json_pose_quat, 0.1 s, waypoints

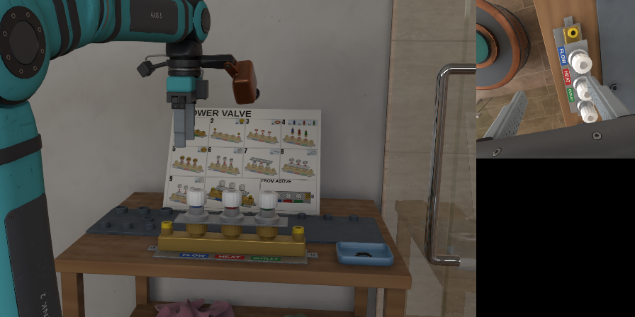R 491 -193 256, 1 0 -100, 97 -23 1, 80. Camera -603 -155 421, 97 -13 -19, -13 -99 1
{"arm": {"position": [0.491, -0.193, 0.256], "rotation": [0.000, 0.785, 0.620, 0.004], "gripper": 0.080}}

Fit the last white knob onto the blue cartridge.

{"done": true}
